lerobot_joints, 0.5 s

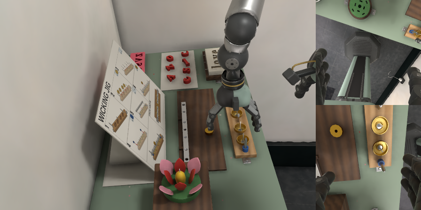R joints -39 130 27 129 -56 13 -11, 404 -313 113, -3 1 -100, -97 24 3, 110, tips 0 -66 145, 23 64 147, 0 62 147, -23 64 147. L joints 140 5 -93 112 -69 46 -66, 330 -67 335, 0 0 -100, 0 -100 0, 126, tips 0 76 145, 23 -74 147, 0 -74 147, -23 -74 147. Torso joints 739. Base. Camera 698 357 800, -9 -77 -63, -97 22 -12
{"right_j1.pos": -38.7, "right_j2.pos": 130.2, "right_j3.pos": 26.6, "right_j4.pos": 129.2, "right_j5.pos": -56.4, "right_j6.pos": 13.5, "right_j7.pos": -10.8, "right_grip.pos": 88, "right_thumb_x.pos": 0.0, "right_thumb_y.pos": -65.8, "right_thumb_z.pos": 145.3, "right_index_x.pos": 23.0, "right_index_y.pos": 63.6, "right_index_z.pos": 147.0, "right_middle_x.pos": 0.0, "right_middle_y.pos": 62.2, "right_middle_z.pos": 146.7, "right_ring_x.pos": -23.0, "right_ring_y.pos": 63.6, "right_ring_z.pos": 146.7, "left_j1.pos": 140.1, "left_j2.pos": 5.1, "left_j3.pos": -93.0, "left_j4.pos": 111.5, "left_j5.pos": -69.0, "left_j6.pos": 46.3, "left_j7.pos": -65.9, "left_grip.pos": 100, "left_thumb_x.pos": 0.0, "left_thumb_y.pos": 75.7, "left_thumb_z.pos": 144.9, "left_index_x.pos": 23.0, "left_index_y.pos": -74.1, "left_index_z.pos": 146.5, "left_middle_x.pos": 0.0, "left_middle_y.pos": -74.1, "left_middle_z.pos": 146.5, "left_ring_x.pos": -23.0, "left_ring_y.pos": -74.1, "left_ring_z.pos": 146.5, "t1.pos": 738.5, "forward.pos": 0.0, "left.pos": 0.0, "turn_left.pos": 0.0}

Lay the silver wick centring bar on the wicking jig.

{"right_j1.pos": -41.0, "right_j2.pos": 130.3, "right_j3.pos": 24.6, "right_j4.pos": 122.1, "right_j5.pos": -55.2, "right_j6.pos": 14.4, "right_j7.pos": -17.1, "right_grip.pos": 62, "right_thumb_x.pos": 0.0, "right_thumb_y.pos": -52.5, "right_thumb_z.pos": 145.0, "right_index_x.pos": 23.0, "right_index_y.pos": 43.0, "right_index_z.pos": 146.9, "right_middle_x.pos": 0.0, "right_middle_y.pos": 40.9, "right_middle_z.pos": 146.6, "right_ring_x.pos": -23.0, "right_ring_y.pos": 42.5, "right_ring_z.pos": 146.6, "left_j1.pos": 140.1, "left_j2.pos": 5.1, "left_j3.pos": -93.0, "left_j4.pos": 111.5, "left_j5.pos": -69.0, "left_j6.pos": 46.3, "left_j7.pos": -65.9, "left_grip.pos": 100, "left_thumb_x.pos": 0.0, "left_thumb_y.pos": 75.7, "left_thumb_z.pos": 144.9, "left_index_x.pos": 23.0, "left_index_y.pos": -74.1, "left_index_z.pos": 146.5, "left_middle_x.pos": 0.0, "left_middle_y.pos": -74.1, "left_middle_z.pos": 146.5, "left_ring_x.pos": -23.0, "left_ring_y.pos": -74.1, "left_ring_z.pos": 146.5, "t1.pos": 738.5, "forward.pos": 0.0, "left.pos": -0.1, "turn_left.pos": 0.0}
